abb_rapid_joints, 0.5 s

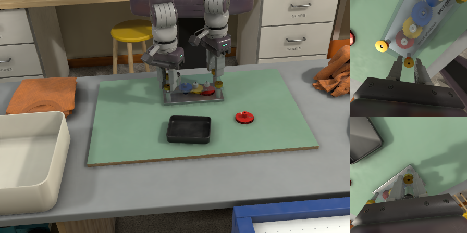R joints -17 32 31 90 0 27 -141, 437 -72 841, 0 0 -100, -36 -93 0, 25. L joints -21 19 40 106 0 15 141, 350 76 840, 0 0 -100, -86 -50 0, 32. Torso joints 692. Base. Camera 1485 22 1493, -80 -6 -59, -4 100 -5
T_ROB_R: MoveAbsJ [-17.4,32.0,31.2,90.1,-0.3,26.9,-141.0], vmax, fine, tool0;
T_ROB_R: g_MoveTo 24.9;
T_ROB_L: MoveAbsJ [-21.2,19.4,39.8,105.8,0.4,15.1,141.0], vmax, fine, tool0;
T_ROB_L: g_MoveTo 32.4;
Set_torso [692.2];
Set_base [0.0,0.0,0.0];

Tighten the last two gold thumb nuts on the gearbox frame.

T_ROB_R: MoveAbsJ [-17.4,32.0,31.1,90.0,-0.2,27.1,-128.7], vmax, fine, tool0;
T_ROB_R: g_MoveTo 19.4;
T_ROB_L: MoveAbsJ [-21.3,19.3,40.0,105.9,0.4,14.7,128.7], vmax, fine, tool0;
T_ROB_L: g_MoveTo 18.8;
Set_base [-0.1,0.1,0.0];
